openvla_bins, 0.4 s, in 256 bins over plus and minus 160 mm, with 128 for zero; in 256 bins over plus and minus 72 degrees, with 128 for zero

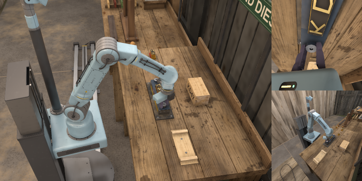R 159 68 1420, 0 74 68, 82 -39 42, 26. Base. Camera 1084, 0 -73 -68

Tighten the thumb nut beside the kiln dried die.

130 131 125 128 157 155 0 128 128 128
